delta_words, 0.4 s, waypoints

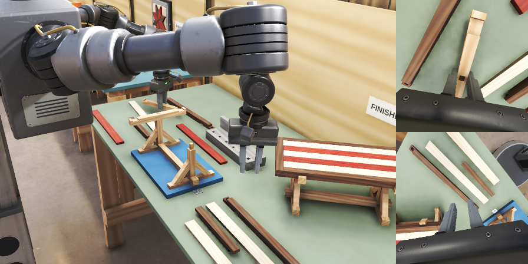R 130 505 796, 0 100 0, -100 0 6, 24. L -150 675 1562, 0 100 0, -53 0 -85, 19. Base. Camera 714, 0 46 89, 100 -1 0

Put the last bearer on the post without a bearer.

R right 0 L right 31 up 76 near 123 ccw 14 close 19 B500500500
